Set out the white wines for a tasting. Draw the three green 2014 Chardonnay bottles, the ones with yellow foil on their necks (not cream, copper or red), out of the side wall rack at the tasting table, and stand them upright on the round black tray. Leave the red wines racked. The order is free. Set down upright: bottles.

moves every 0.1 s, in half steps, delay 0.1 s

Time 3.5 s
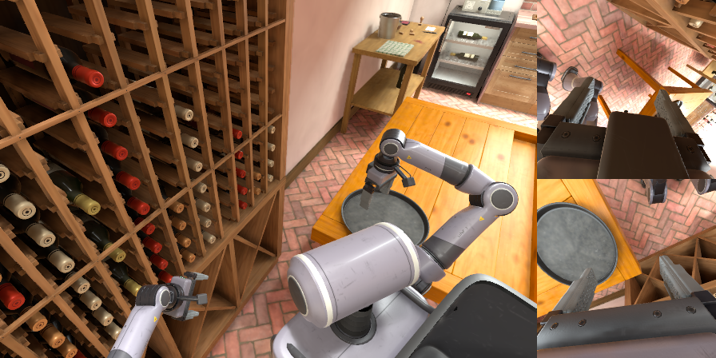C542 R589680425501600499424500435094e650645394 L455723367531580552514442580094e432674267

L545496563522456443500
L539490560521454437500
L532486555521452431500
L524482550518452428500
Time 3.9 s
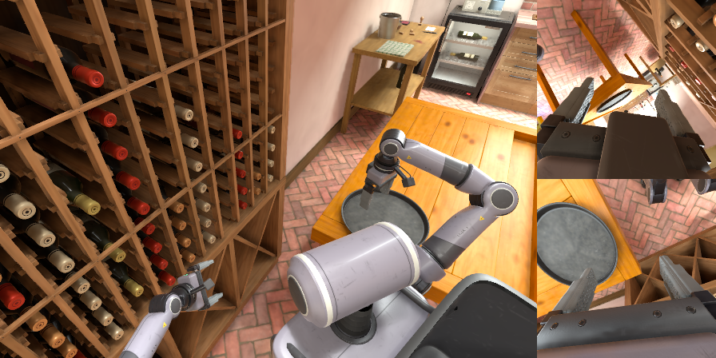C542 R589680425501600499424500435094e650645394 L464722380539555574462436567094e431679270

L515480543518454426500
L504480536516454424500
Re500500498 L493482527516454422500e497536506
L482484520517454420500e496538504
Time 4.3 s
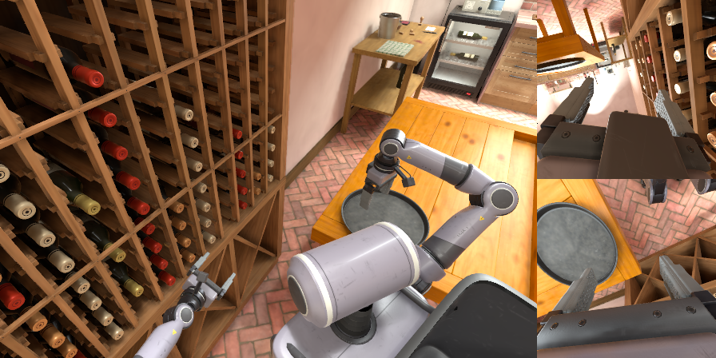C542 R589680425501600499424500435094e650645394 L466718389533525591415465540094e430685272

L473488511517456420500e498534504
L464492502518456422500e501534506
L457500493520456423500e500536502
L452506483520456423500e500532502
